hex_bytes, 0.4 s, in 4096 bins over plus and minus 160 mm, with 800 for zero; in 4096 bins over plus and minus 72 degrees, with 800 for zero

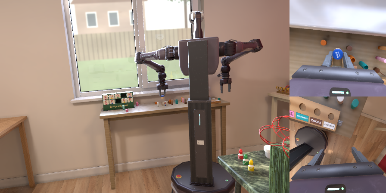R 741 360 1987, 0 100 0, 87 0 49, 90. L 154 384 2166, -3 97 25, 99 0 14, 34. Base. Camera 481, -1 17 98, 100 7 0

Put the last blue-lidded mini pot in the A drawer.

8008008008008008002E461683878E800800800BC5800800800
